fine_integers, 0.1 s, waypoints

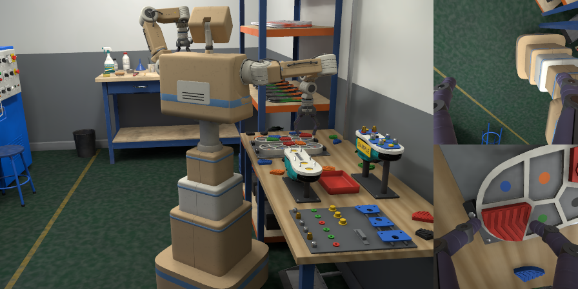R 348 -371 58, 1 1 -100, -35 94 1, 63, tips 0 -40 146, 0 39 147. L 286 372 385, 0 0 -100, 0 -100 0, 126, tips 0 75 146, 0 -74 147. Base. Camera -1619 -1163 649, 79 54 -30, 56 -83 -2
34843,-37143,5767,-5517,30763,128,6272,0,-4017,14618,0,3914,14670,28619,37176,38482,31412,8,-33,12610,0,7455,14602,0,-7405,14655,0,0,0

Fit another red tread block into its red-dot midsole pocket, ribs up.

34837,-37211,6234,-5592,30834,109,6332,0,-4001,14614,0,3919,14663,28586,37114,38512,31407,9,-17,12610,0,7455,14602,0,-7405,14655,0,-1,0
